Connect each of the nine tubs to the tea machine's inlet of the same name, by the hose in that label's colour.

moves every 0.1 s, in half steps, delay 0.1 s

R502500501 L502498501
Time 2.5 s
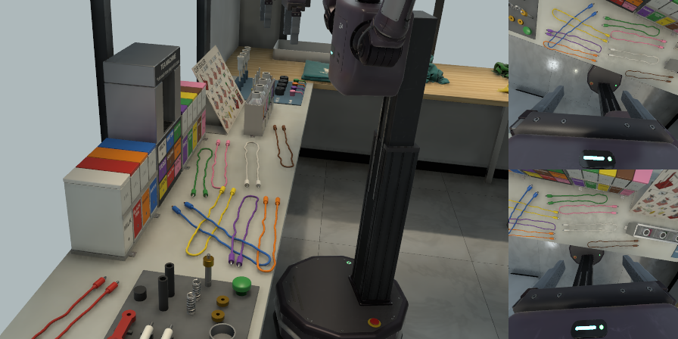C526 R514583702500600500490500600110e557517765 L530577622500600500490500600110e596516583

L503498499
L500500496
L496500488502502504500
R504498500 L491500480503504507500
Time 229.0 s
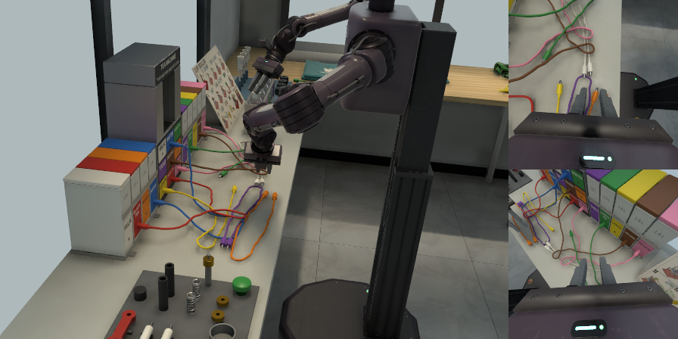C526 R507650726450574456434500575024e613573768 L519686634510581557598500482024e531596530

L511542497500526500500e474510531
L506530499500516500500
L502516497500510500500
hold
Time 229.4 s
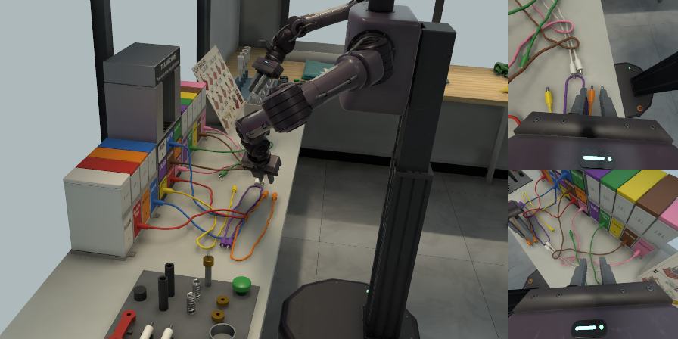C526 R507650726450574456434500575024e614573768 L521694635522582553593500462024e525598536

hold
L503498499
hold
hold
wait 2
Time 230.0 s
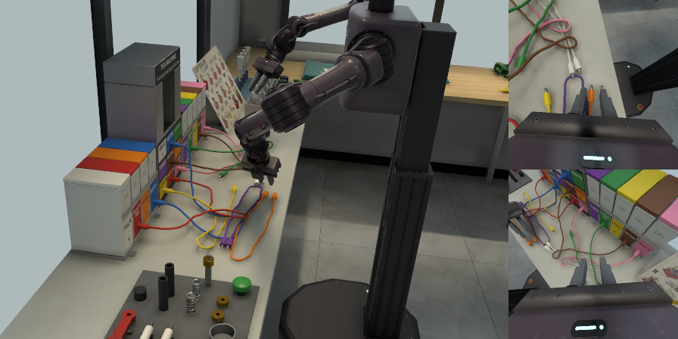C526 R507650726450574456434500575024e614573768 L521695635523582553592500461024e525598537

hold
L495500490500498500500
L489504479500494500500
L487514475500494500500
L487524475500496500500
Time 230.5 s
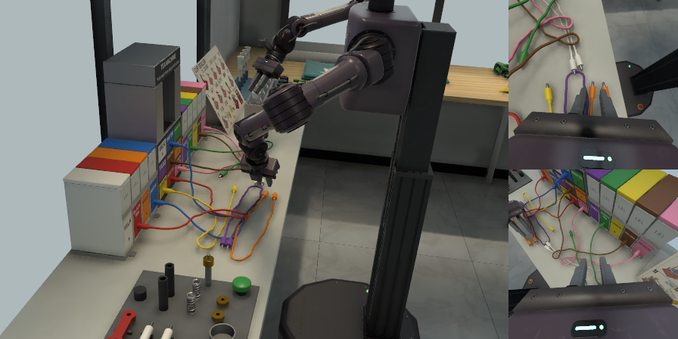C526 R507650726450574456434500575024e614573768 L520696632521582553593500463024e526598535

L492532486
L499536497
L506530509
L508520517
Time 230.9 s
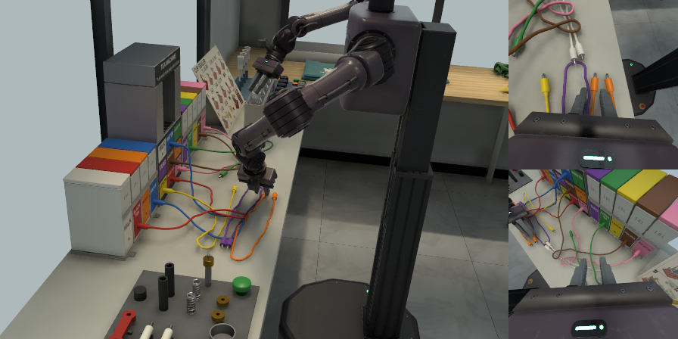C526 R507650726450574456434500575024e614573768 L518703630521582553593499464024e526601536

L509516520499498502500
L508514517
L508510514
L505508508
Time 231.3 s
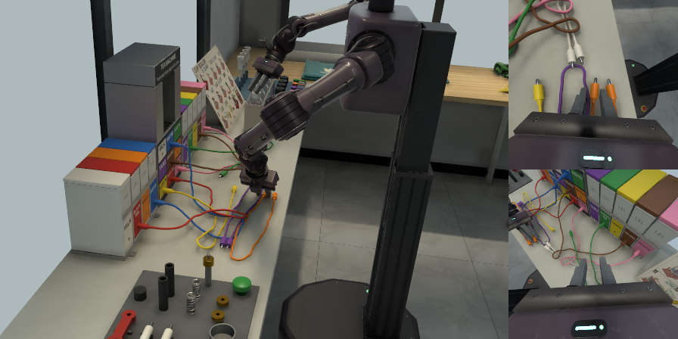C526 R507650726450574456434500575024e614573768 L520707634520582553594500465024e525604539

hold
hold
L503502499500500500476
hold
hold
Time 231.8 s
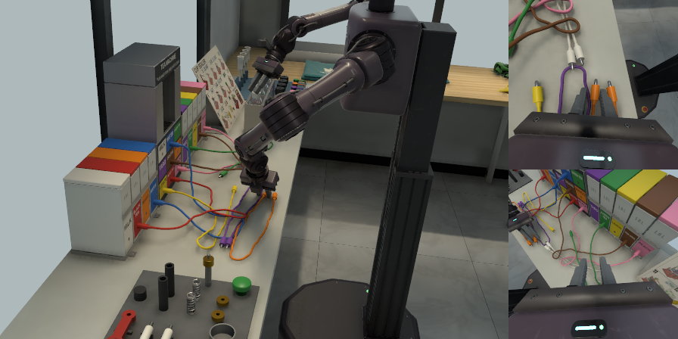C526 R507650726450574456434500575024e614573768 L520707635520582553594500465024e525605540

L503502499
hold
hold
hold
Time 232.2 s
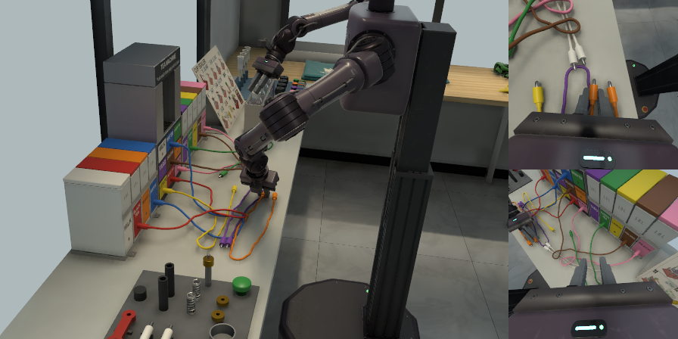C526 R507650726450574456434500575024e613573768 L520707635520582553594500465015e524605540

hold
L501488498
L498470496
L494446494e501468484
L495434490e504462479
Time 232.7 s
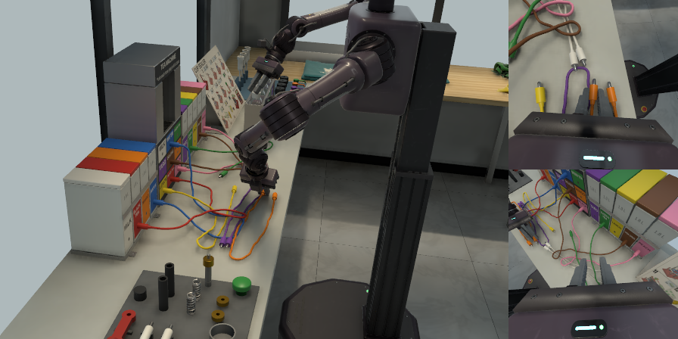C526 R507650726450574456434500575024e614573768 L520704635520582553594500465015e525603539

L494444491e504468482
L497462493
L499480497
L501494498
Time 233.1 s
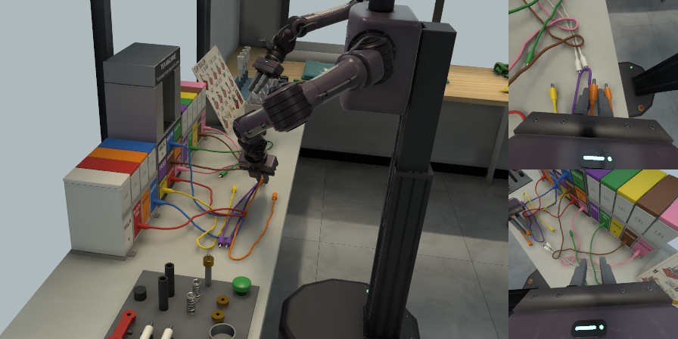C526 R507650726450574456434500575024e614573768 L518693634520582553594500465015e526597535

hold
hold
hold
L498502499502500501509
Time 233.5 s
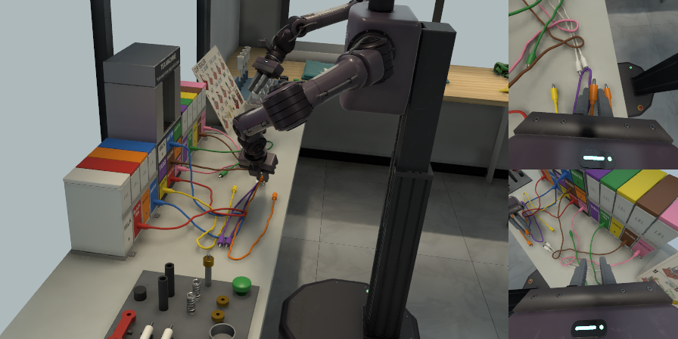C526 R507650726450574456434500575024e613573768 L518692634520582553594500465015e526597535

L494506499
L488512497
L482518498
L480520497
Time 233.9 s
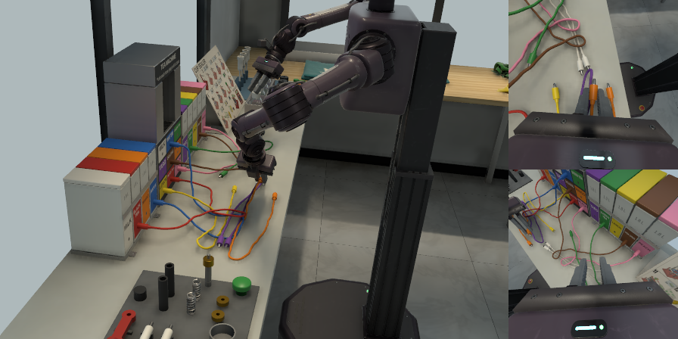C526 R507650726450574456434500575024e613573768 L516694634520582554594500465015e525597536

L482518498499500502509
L487514499
L492508498
hold
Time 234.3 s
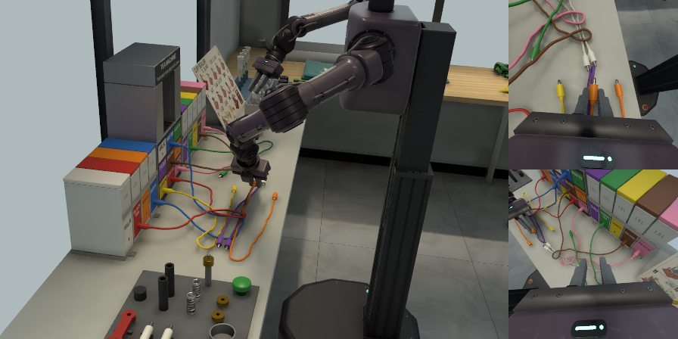C526 R507650726450574456434500575024e614573768 L512698634520582554594501465015e524599538

L501500498
L501500498
hold
hold
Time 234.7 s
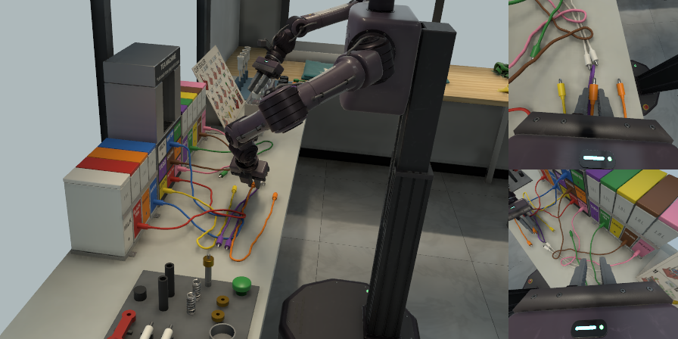C526 R507650726450574456434500575024e614573768 L512699634519582554594501465015e524599539

L498484499500496500500
L496466500500492500500
L491444499500486500500
L487432499500482500500
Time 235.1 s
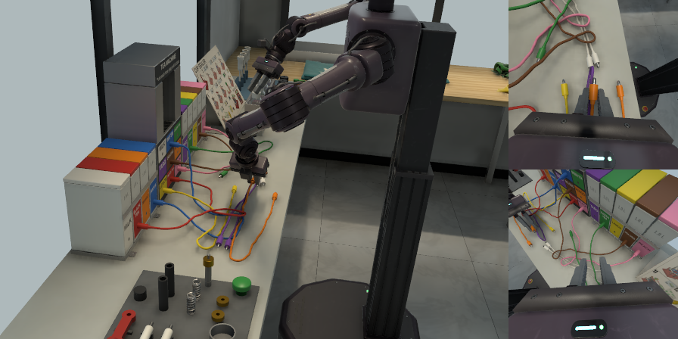C526 R507650726450574456434500575024e614573768 L511694634517582554595500469015e524598537

L487440502500486500500
L492458502500492500500
L497478501500496500500
hold
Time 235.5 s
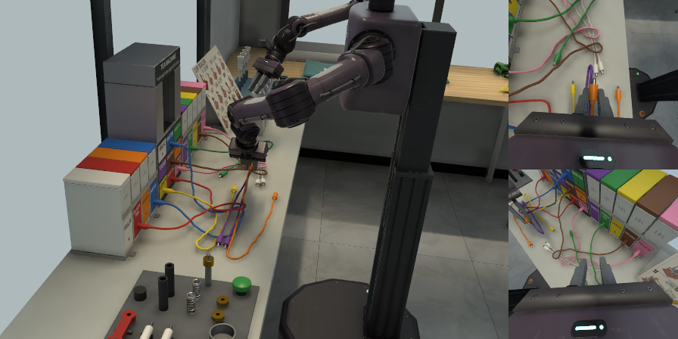C526 R507650726450574456434500575024e614573768 L508682634512582555598501478015e527594533

hold
hold
hold
hold
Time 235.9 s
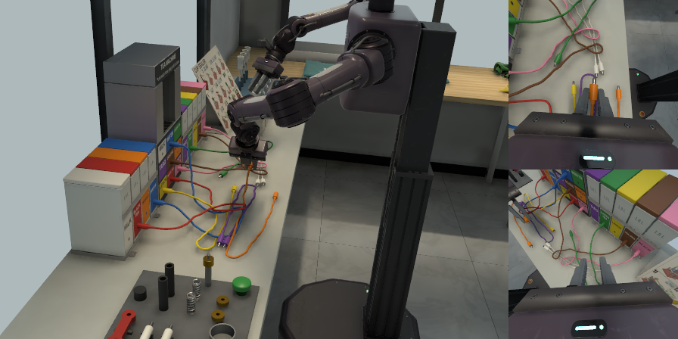C526 R507650726450574456434500575024e613573768 L508682634512582556598501478015e527593533

hold
L496498502500494500490e496496502
L491494506500486500500e496494502
L483490513500476500500
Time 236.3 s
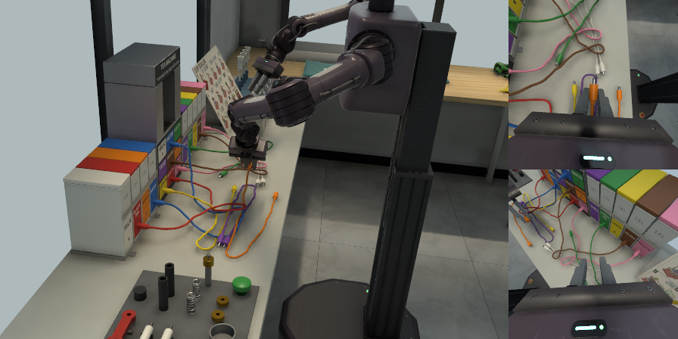C526 R507650726450574456434500575024e614573768 L507682635510582556598501482015e527593533

L477488519500468500500
L476488520500464500500
L475488522500464500500
L473488521500464500500
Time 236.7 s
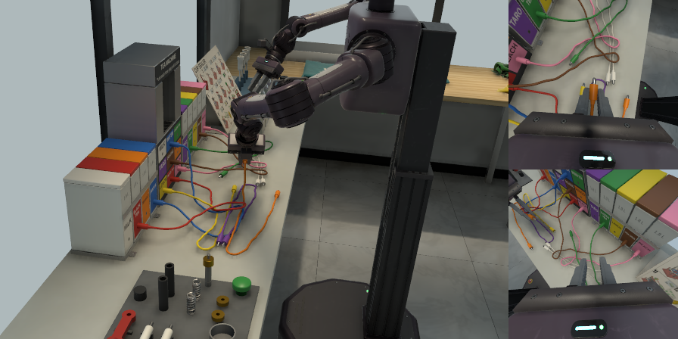C526 R507650726450574456434500575024e614573768 L502680639497583556600500506014e527594533

L472486518500464500500
L474486519500464500500
L474486519500464500500
L474488519500464500500
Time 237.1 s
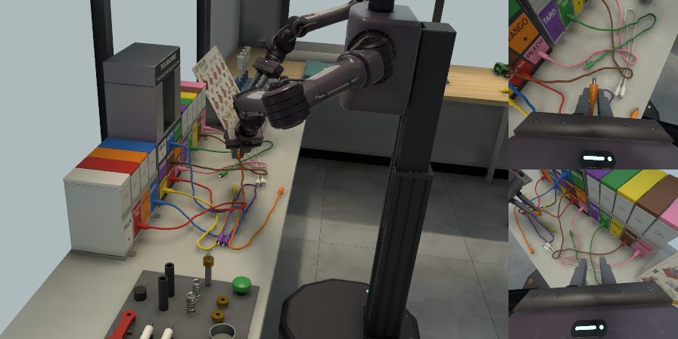C526 R507650726450574456434500575024e613573768 L496677644482583553594500533014e525596536

L474488519500464500500e478504531
L473492516500462500500e476502535
L472496515498462499500
L470500514498464499500
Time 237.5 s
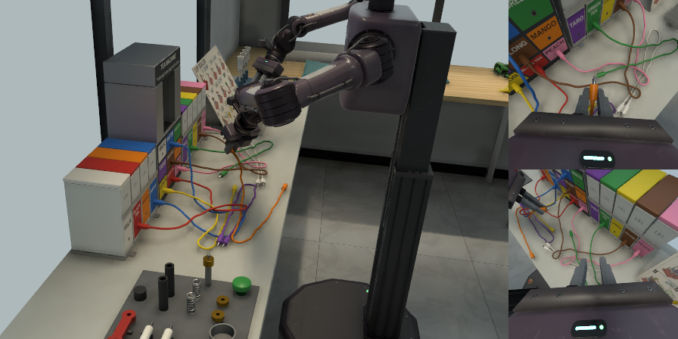C526 R507650726450574456434500575024e613573768 L489676648468583546581499558014e521597542

L468504513498464499500
L469508512497464498500
L469512512497464498500
L468514513497464498500
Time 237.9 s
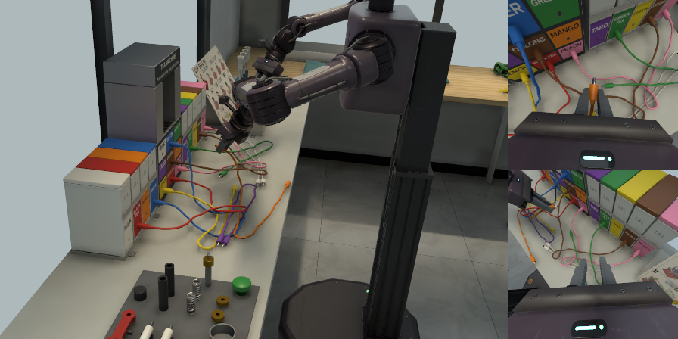C526 R507650726450574456434500575024e613573768 L482677652458584534563500578014e516600552

L467516512498462496500
L465516511498462496500
L461516509498464496500e487512563
L453516508499466494500e489508564
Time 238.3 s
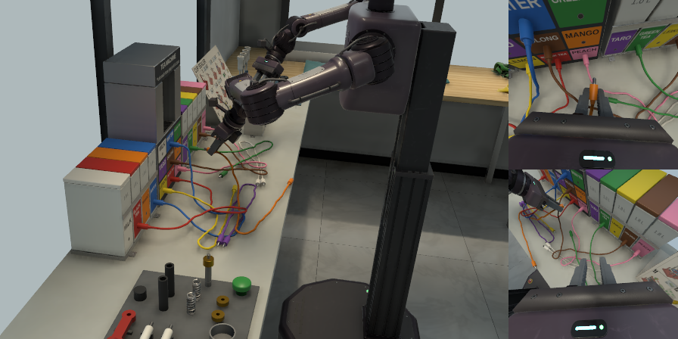C526 R507650726450574456434500575024e614573768 L474681655453586519538500592014e513605564

L446516507500466493500e492506563
L453514504499474494500e495506553
L466508502498484496500
L484502499499492497500
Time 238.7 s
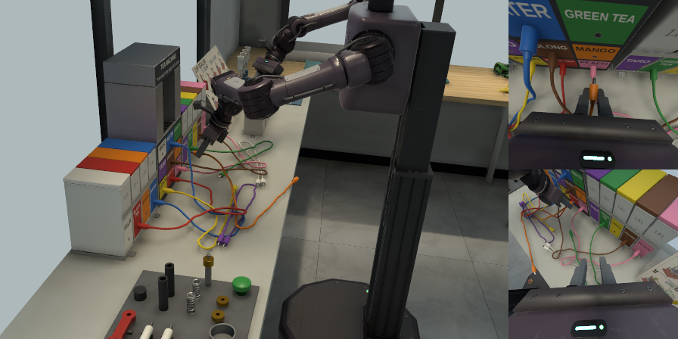C526 R507650726450574456434500575024e614573768 L463685656454588508517500599014e511607577

L497498498
hold
hold
hold
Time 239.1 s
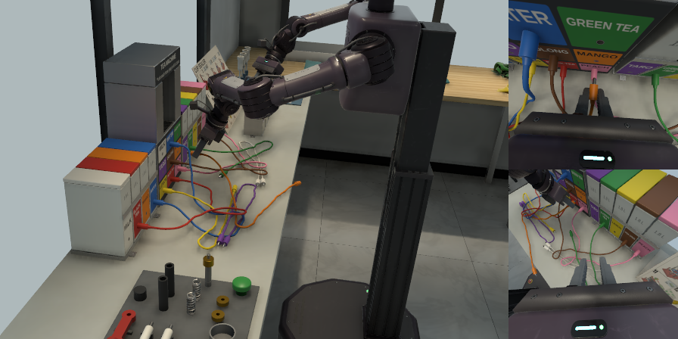C526 R507650726450574456434500575024e614573768 L462685656454589507515500599014e511607579

hold
L487498502
L473496502501502498500
L472496504
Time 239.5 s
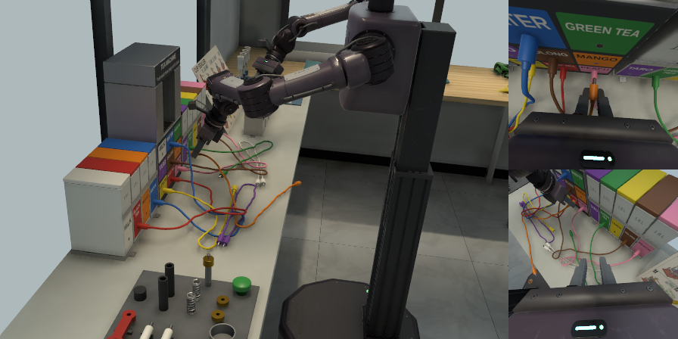C526 R507650726450574456434500575024e614573768 L460685657455589507515500599014e510607580

L475496503
L477496502
L478496501
L485498502
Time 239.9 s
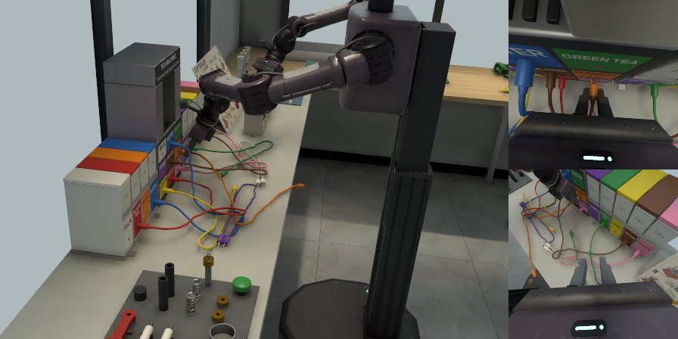C526 R507650726450574456434500575024e614573768 L454685658455589507516500599014e510606582

L488496500
L488496500
hold
L491498499
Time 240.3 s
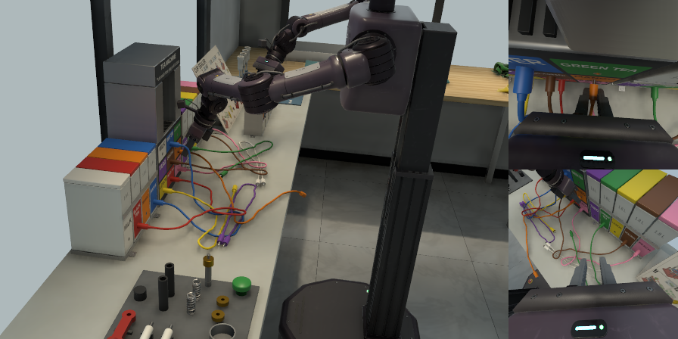C526 R507650726450574456434500575024e614573768 L453685658456590507516500599014e510605584

hold
hold
hold
hold
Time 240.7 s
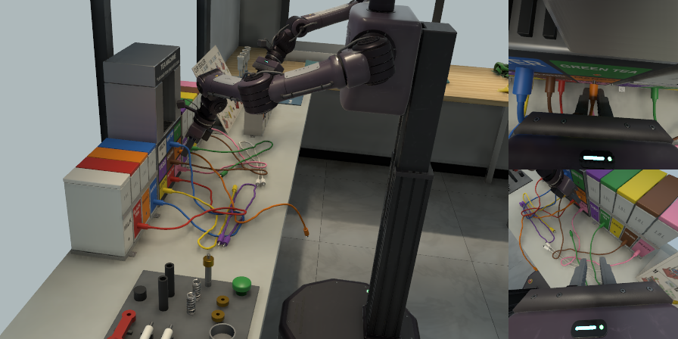C526 R507650726450574456434500575024e613574768 L452685658456590507516500599014e510605584

hold
hold
hold
hold
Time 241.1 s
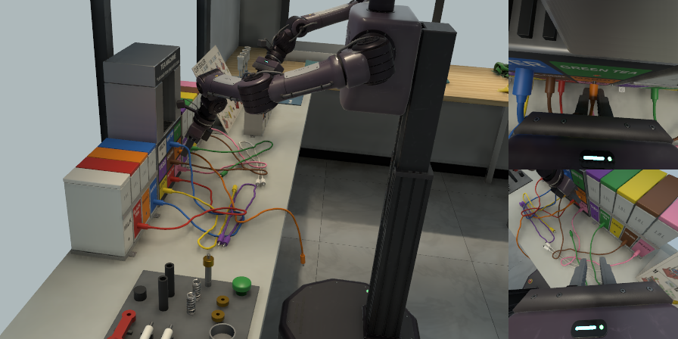C526 R507650726450574456434500575024e613573768 L452685658456589507516500599014e510605584

hold
hold
hold
hold
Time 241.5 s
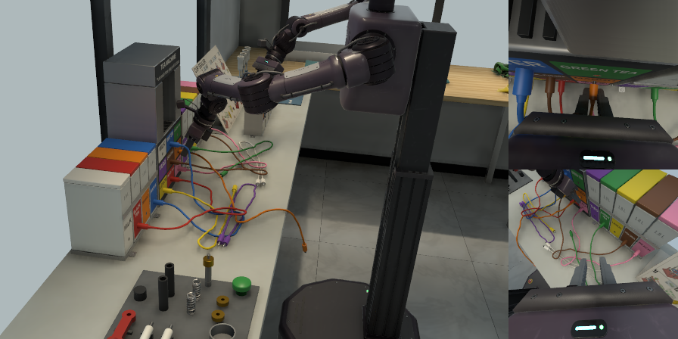C526 R507650726450574456434500575024e613573768 L452685658456589507516500599014e510605584

hold
hold
hold
L499498497
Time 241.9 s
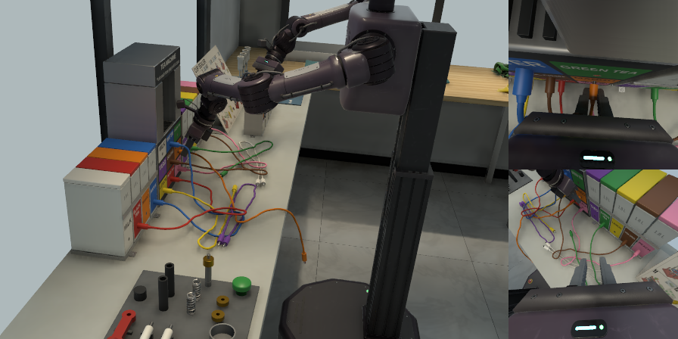C526 R507650726450574456434500575024e613573768 L452685658456589507516500599014e510605584

L504498498500500500500
hold
hold
hold
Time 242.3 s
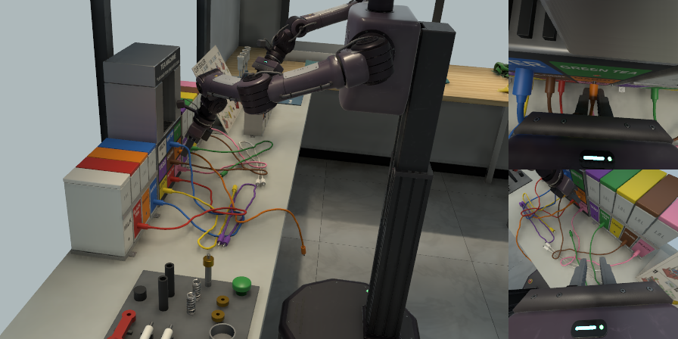C526 R507650726450574456434500575024e614573768 L452685658456589507516500599014e510605584

hold
hold
L505498496501502498500
hold
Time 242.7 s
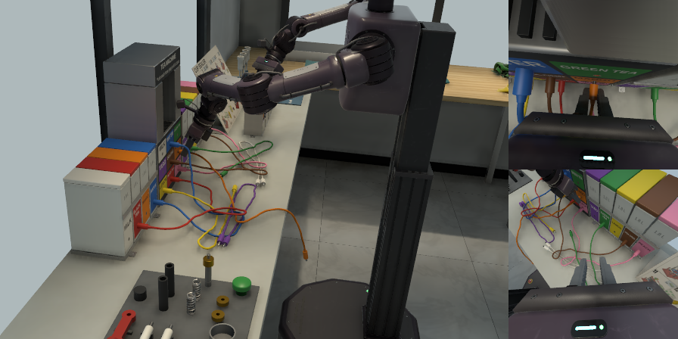C526 R507650726450574456434500575024e614573768 L452685658456589507516500599014e510605584

L507498497500500500500
hold
hold
hold
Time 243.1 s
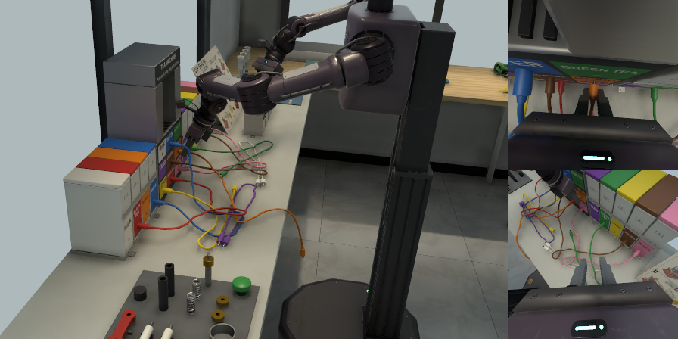C526 R507650726450574456434500575024e614573768 L452685658456589508516500599014e510606583

hold
hold
hold
L507498497500500500510
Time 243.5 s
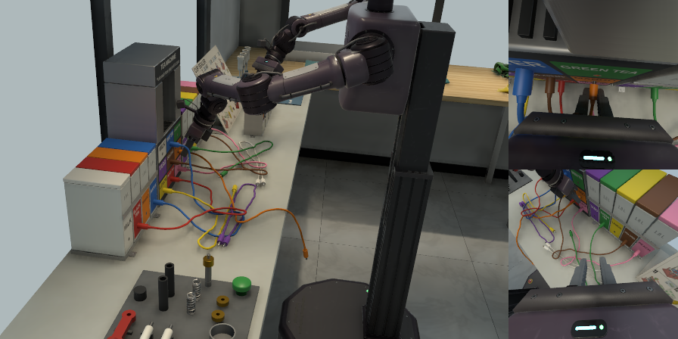C526 R507650726450574456434500575024e614573768 L452685658456589508516500599014e510606583

hold
hold
hold
hold
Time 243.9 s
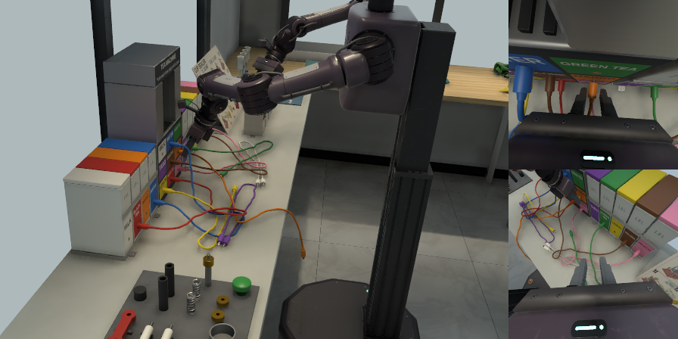C526 R507650726450574456434500575024e614573768 L453685658456589508517500599024e510606583

hold
hold
hold
hold
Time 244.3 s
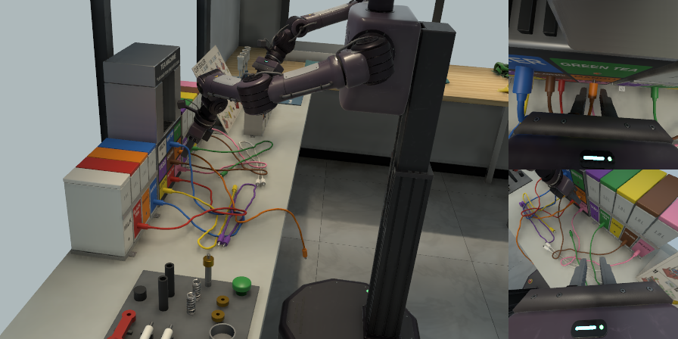C526 R507650726450574456434500575024e614573768 L453685658456589508516500599024e510606583

L499498497
hold
hold
hold
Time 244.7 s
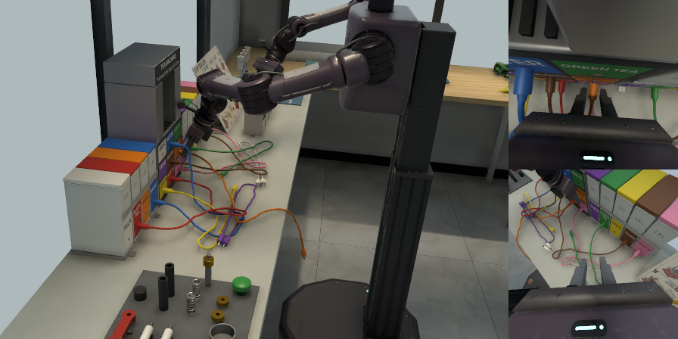C526 R507650726450574456434500575024e614573768 L452685658456589508516500599024e510606583

hold
hold
hold
L499498497501500503500
